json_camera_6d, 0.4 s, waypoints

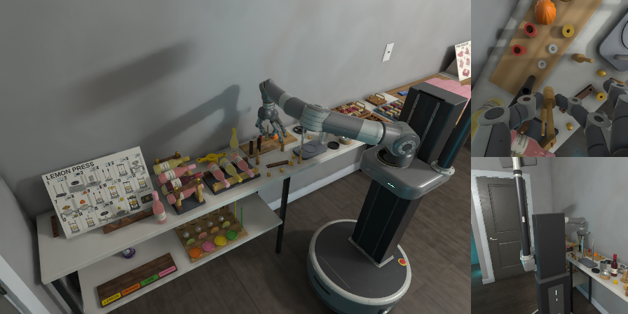R 184 -136 1725, 5 79 61, 89 24 -38, 15, tips 0 -21 175, 30 96 176, 0 17 177, -30 94 176. Base. Camera 1906, -1 -79 -62
{"arm": {"position": [0.184, -0.136, 1.725], "rotation": [0.447, -0.563, 0.695, 0.893, 0.238, -0.382], "gripper": 0.015, "thumb": [0.000, -0.021, 0.175], "index": [0.030, 0.096, 0.176], "middle": [0.000, 0.017, 0.177], "ring": [-0.030, 0.094, 0.176]}, "base": [0.000, 0.000, 0.000]}

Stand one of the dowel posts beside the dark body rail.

{"arm": {"position": [0.074, -0.071, 1.655], "rotation": [0.483, -0.550, 0.682, 0.875, 0.262, -0.408], "gripper": 0.000, "thumb": [0.000, 0.004, 0.163], "index": [0.030, 0.095, 0.176], "middle": [0.000, -0.021, 0.156], "ring": [-0.030, 0.094, 0.176]}, "base": [0.000, 0.000, 0.000]}
